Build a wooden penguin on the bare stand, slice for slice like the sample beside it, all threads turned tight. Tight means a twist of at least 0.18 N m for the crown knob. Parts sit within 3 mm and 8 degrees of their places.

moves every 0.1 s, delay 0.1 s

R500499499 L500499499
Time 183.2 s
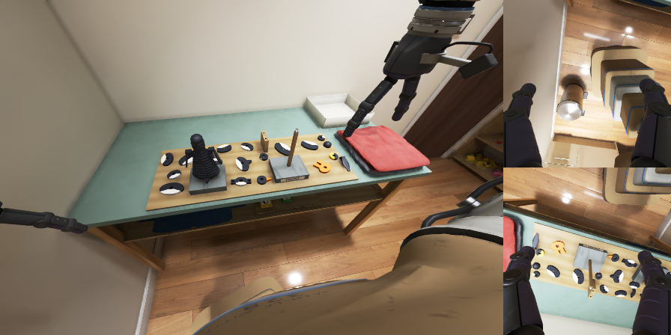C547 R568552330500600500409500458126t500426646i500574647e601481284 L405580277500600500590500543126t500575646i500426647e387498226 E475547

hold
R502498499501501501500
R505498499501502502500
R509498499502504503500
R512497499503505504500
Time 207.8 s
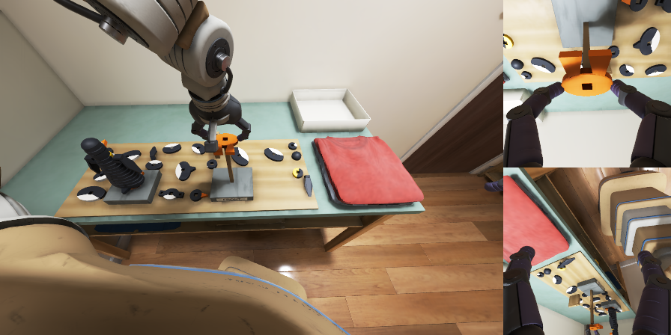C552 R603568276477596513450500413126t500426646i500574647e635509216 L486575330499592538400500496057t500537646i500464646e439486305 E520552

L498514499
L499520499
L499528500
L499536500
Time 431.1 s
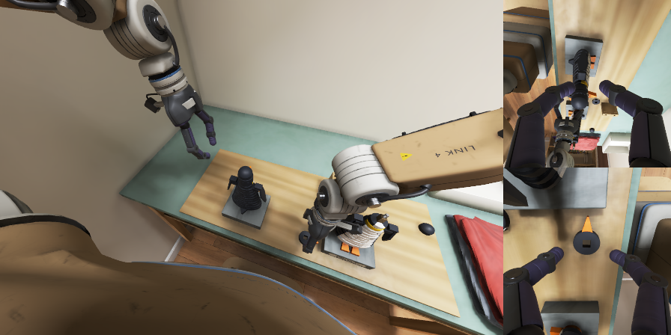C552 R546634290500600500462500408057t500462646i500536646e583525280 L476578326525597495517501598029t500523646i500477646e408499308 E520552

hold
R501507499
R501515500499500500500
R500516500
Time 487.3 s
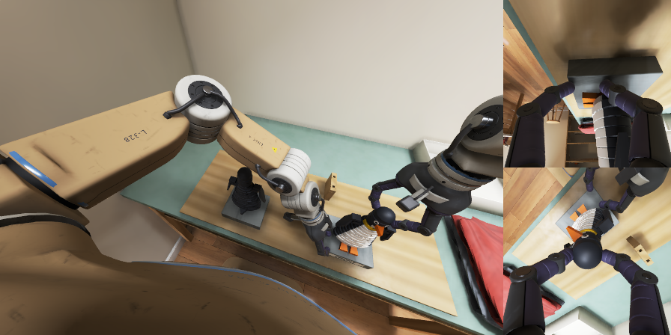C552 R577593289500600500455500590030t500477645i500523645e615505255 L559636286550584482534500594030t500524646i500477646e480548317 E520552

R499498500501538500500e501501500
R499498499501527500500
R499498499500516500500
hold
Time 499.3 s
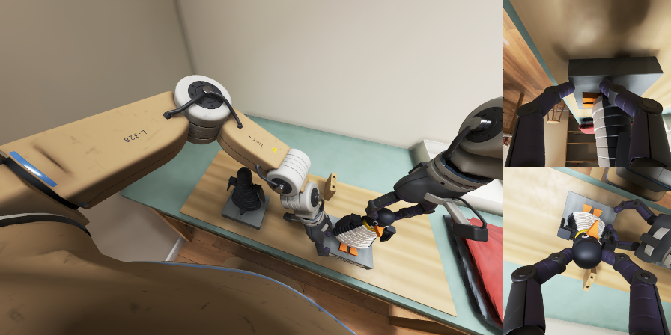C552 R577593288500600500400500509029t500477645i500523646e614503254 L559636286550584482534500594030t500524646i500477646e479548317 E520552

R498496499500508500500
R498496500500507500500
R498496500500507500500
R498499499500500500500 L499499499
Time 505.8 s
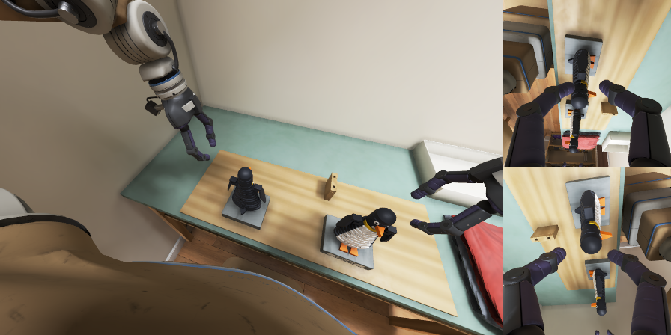C552 R584580287478597513449500414052t500465646i500534646e630505231 L476580326526597495517500598030t500523646i500477646e406505312 E520552

R525495490e507502482
R532494487
R537492485
R539492485
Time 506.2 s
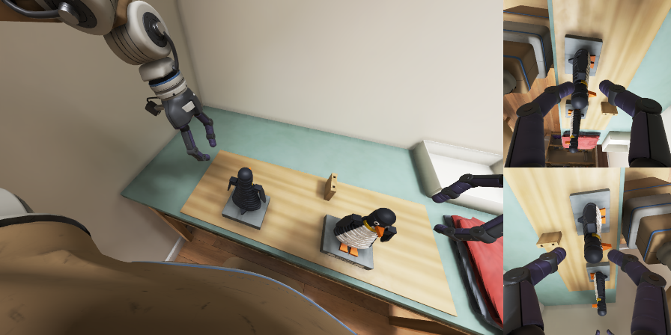C552 R594578283477596513449500414052t500465646i500534646e633507224 L476580326526597495517500598030t500523646i500477646e405505312 E520552

R534493486
R528494488
R520495492
R513496494
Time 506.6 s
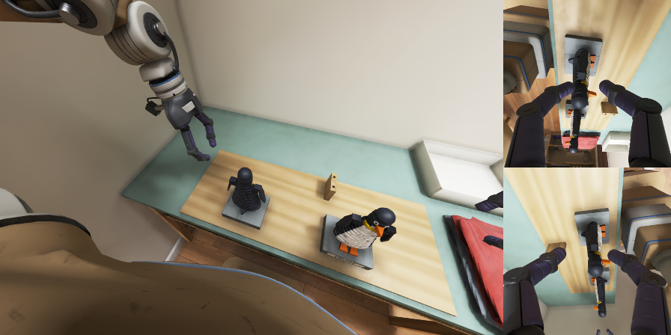C552 R609576278477596514450500414052t500465646i500534646e636511215 L476580326526597495517500598030t500523646i500477646e405505312 E520552

hold
hold
R499499499
hold
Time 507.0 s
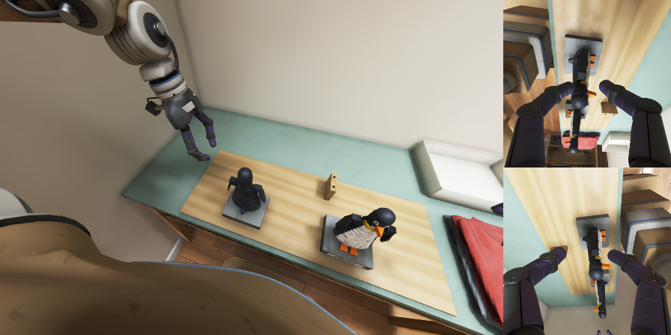C552 R613575277477596513450500414052t500465646i500534646e636511214 L476580326526597495517500599030t500523646i500477646e405505312 E520552

hold
hold
R499498499
hold
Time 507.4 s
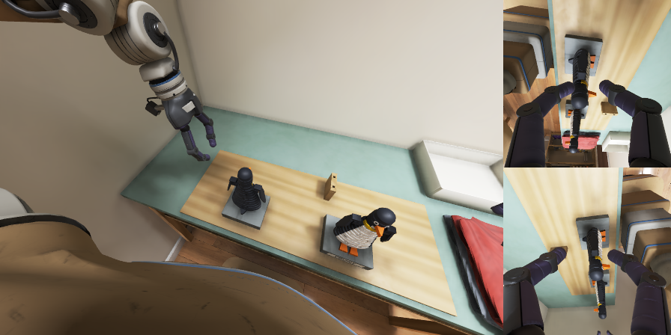C552 R613575277477597513450500414052t500465646i500534646e636511214 L476580326526597495517500598030t500523646i500477646e405505312 E520552

hold
hold
hold
hold
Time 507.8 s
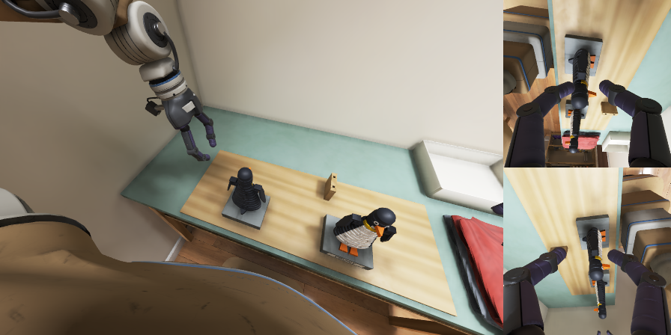C552 R613575277478597513450500414052t500465646i500534646e636511214 L476580326526597495517500598030t500523646i500477646e405505312 E520552

done
